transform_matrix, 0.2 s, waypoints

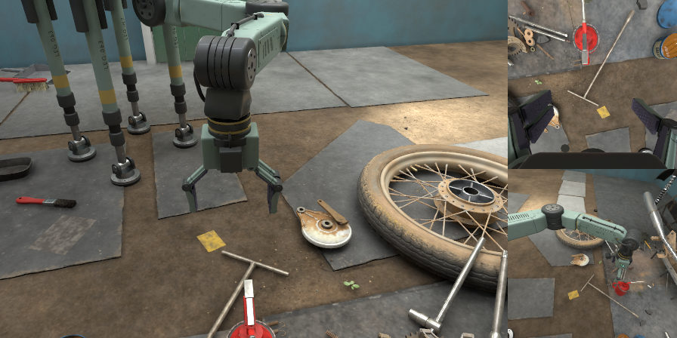R 726 -373 293, 1 0 -100, -80 -60 0, 120. Camera 1014 -756 674, -46 71 -53, 84 54 0
matrix: 0.599 -0.801 0.005 0.726 -0.801 -0.599 -0.004 -0.373 0.006 -0.002 -1.000 0.293; gripper: 0.120

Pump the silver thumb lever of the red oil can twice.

done
